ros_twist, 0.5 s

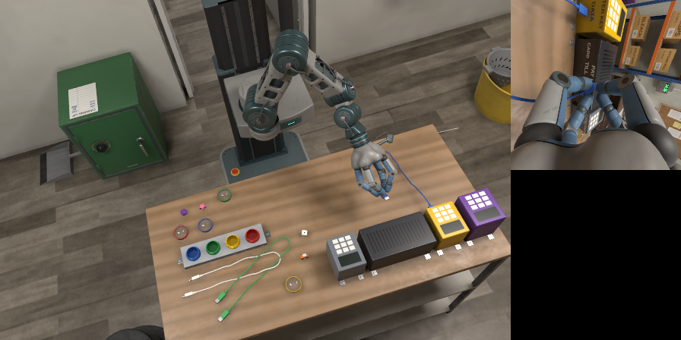R 585 269 939, 78 18 -60, 58 -58 57, 17, tips 0 -22 156, 13 0 153, 0 14 153, -22 0 156. Base. Camera 1169 -155 2186, -53 4 -84, 26 96 -12

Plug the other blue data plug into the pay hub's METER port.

twist: {linear: {x: 0.076, y: 0.127, z: -0.003}, angular: {x: 0.00, y: 0.00, z: 0.69}}
gripper: {position: 0.003}
thumb: {thumb_x: 0.000, thumb_y: 0.000, thumb_z: 0.000}
index: {index_x: 0.000, index_y: 0.000, index_z: 0.000}
middle: {middle_x: 0.000, middle_y: 0.000, middle_z: 0.000}
ring: {ring_x: 0.000, ring_y: 0.000, ring_z: 0.000}
cmd_vel: {linear: {x: 0.000, y: 0.000}, angular: {z: 0.000}}
